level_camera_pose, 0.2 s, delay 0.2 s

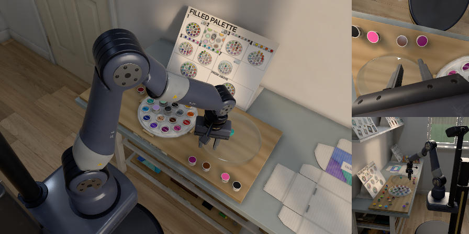R 156 784 544, -1 100 1, -99 -1 14, 38. Base. Camera 867, 4 76 65, 100 -6 0
R539696386499600501401499514038 B500500500

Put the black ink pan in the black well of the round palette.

R554696365500600500401500512038
